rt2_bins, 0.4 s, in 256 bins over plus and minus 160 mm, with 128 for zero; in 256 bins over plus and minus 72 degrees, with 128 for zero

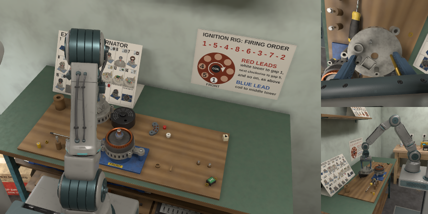R 509 167 169, 0 0 -100, 96 27 0, 78. Base. Camera -416 -314 1087, 73 17 -67, 26 -96 4

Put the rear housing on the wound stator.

0 96 83 161 128 128 82 111 128 128 128
